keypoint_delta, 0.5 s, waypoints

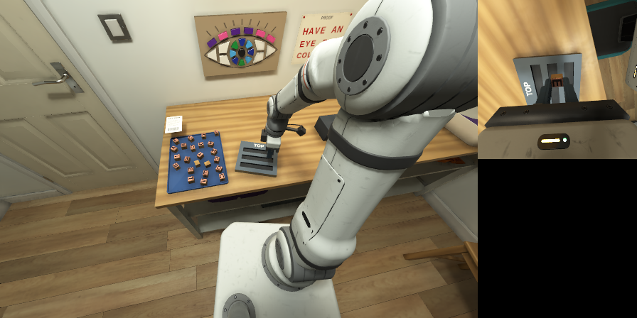R 127 536 427, 0 100 0, -15 0 -99, 23. Camera 620, 0 80 59, 100 0 0

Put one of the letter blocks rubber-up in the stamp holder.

R516508505497499479503499524
